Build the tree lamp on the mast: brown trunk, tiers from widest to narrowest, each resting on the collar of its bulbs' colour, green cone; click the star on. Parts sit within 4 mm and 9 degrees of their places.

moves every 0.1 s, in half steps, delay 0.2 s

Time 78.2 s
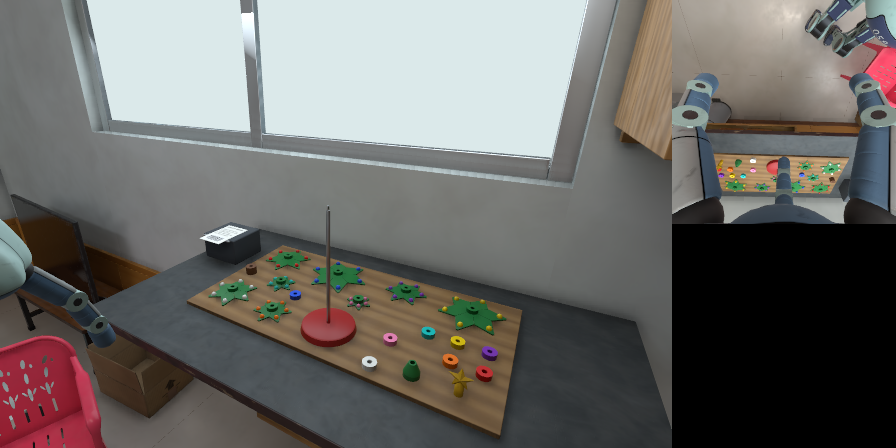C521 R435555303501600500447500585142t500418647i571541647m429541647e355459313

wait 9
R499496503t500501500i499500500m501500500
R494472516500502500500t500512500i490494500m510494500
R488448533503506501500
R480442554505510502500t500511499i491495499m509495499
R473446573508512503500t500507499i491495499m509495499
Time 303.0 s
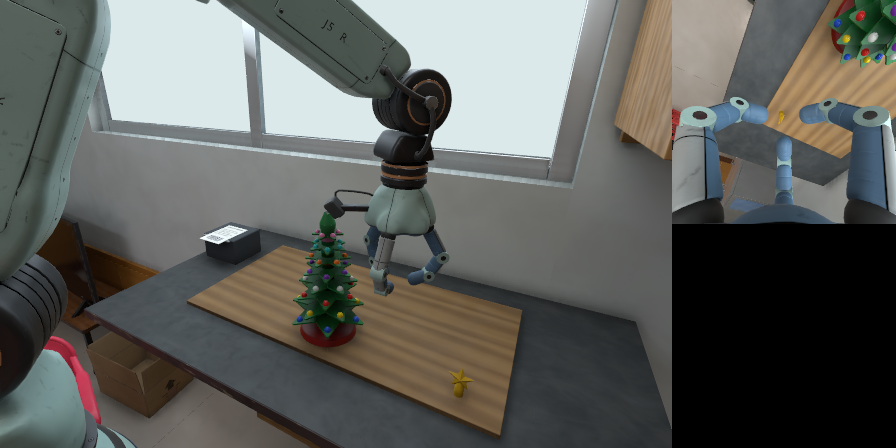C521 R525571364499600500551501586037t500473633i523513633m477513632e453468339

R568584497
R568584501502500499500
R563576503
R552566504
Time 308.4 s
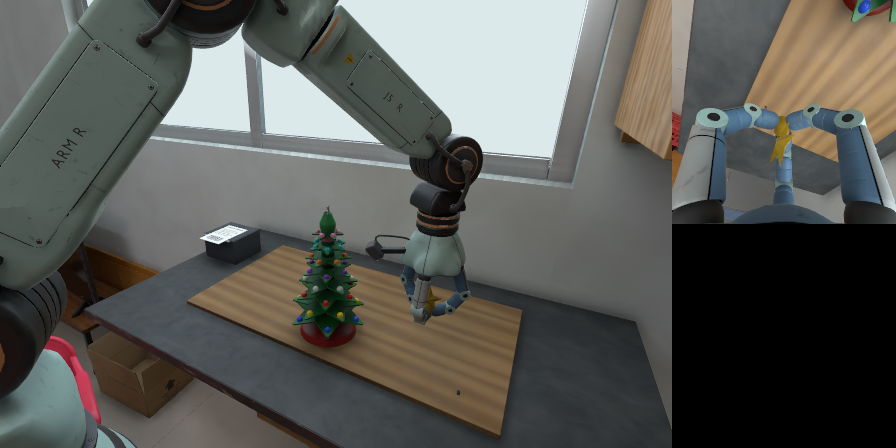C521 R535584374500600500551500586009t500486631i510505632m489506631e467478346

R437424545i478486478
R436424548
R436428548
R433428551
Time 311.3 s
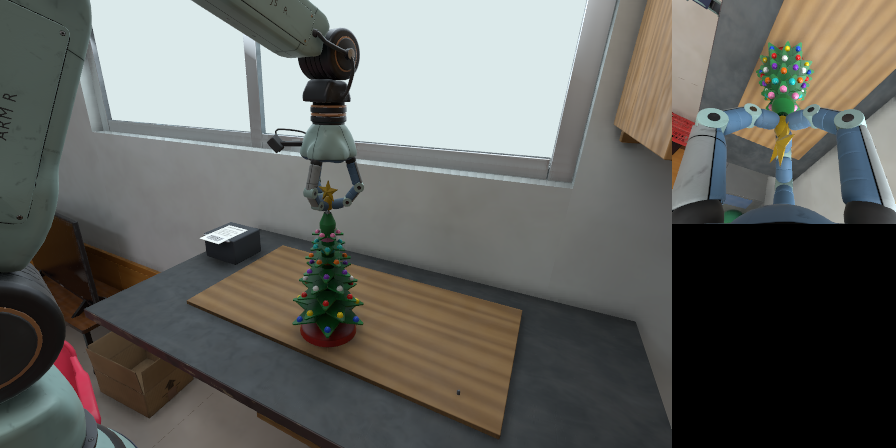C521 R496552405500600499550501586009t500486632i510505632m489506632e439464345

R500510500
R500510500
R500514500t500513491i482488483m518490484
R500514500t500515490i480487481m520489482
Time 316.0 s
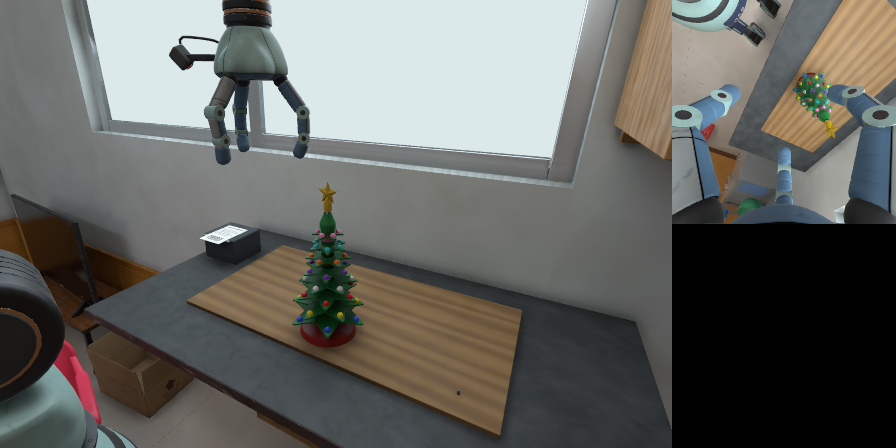C521 R471520378500600499550501587103t500440647i551530647m449530647e411458316

hold
hold
hold
hold
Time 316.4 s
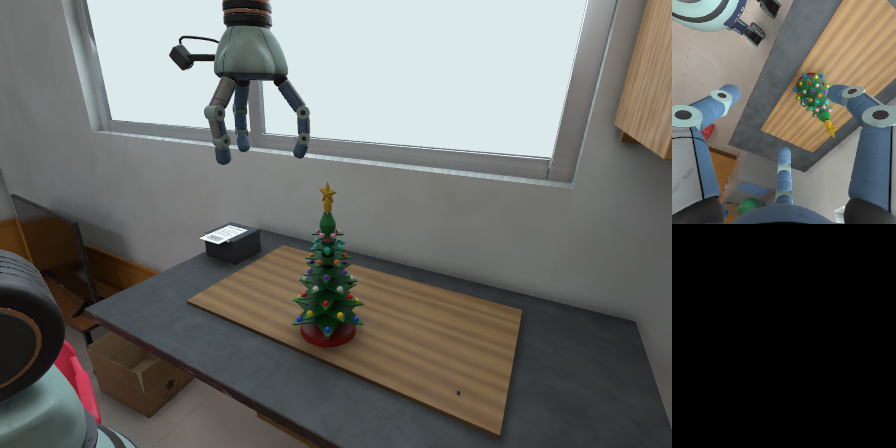C521 R471520378500600499550501587103t500440647i551530647m449530647e411458316

done
